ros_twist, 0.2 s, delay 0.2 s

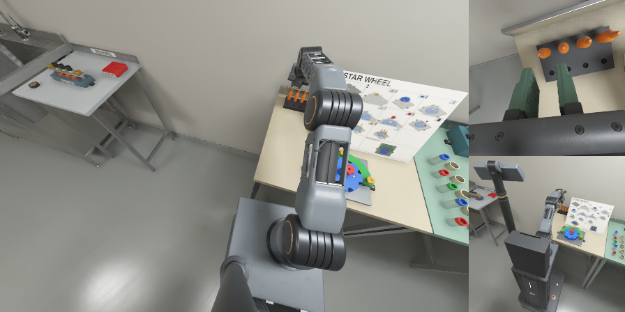R 747 27 142, 47 -5 -88, -20 -98 -5, 24. Base. Head 12 60. Camera 5 180 638, 49 10 -87, 21 -98 0

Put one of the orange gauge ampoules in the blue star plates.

twist: {linear: {x: 0.014, y: 0.006, z: -0.014}, angular: {x: -0.03, y: -0.01, z: 0.05}}
gripper: {position: 0.024}
cmd_vel: {linear: {x: 0.000, y: 0.000}, angular: {z: 0.00}}
head: {pan: 0.00, tilt: 0.00}
